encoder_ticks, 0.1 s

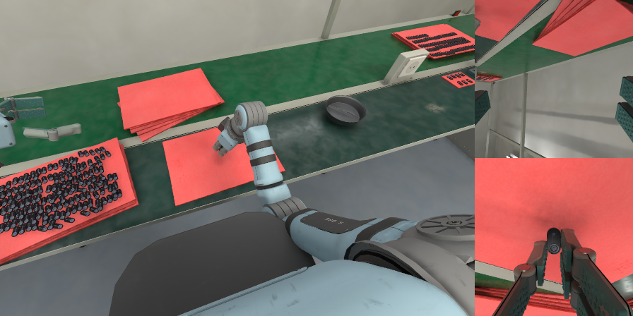R joints 27 -9 94 5 -98 -29, 505 -104 51, 38 25 -89, -55 84 0, 13. L joints 39 37 95 78 -84 -30, 529 240 270, 56 -66 -50, 75 66 -2, 120. Torso joints 283. Camera 88 -22 602, 54 -18 -82, -31 -95 0
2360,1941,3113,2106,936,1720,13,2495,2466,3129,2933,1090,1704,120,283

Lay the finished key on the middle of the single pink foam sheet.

2356,1943,3108,2108,945,1720,9,2495,2466,3129,2933,1090,1704,120,283
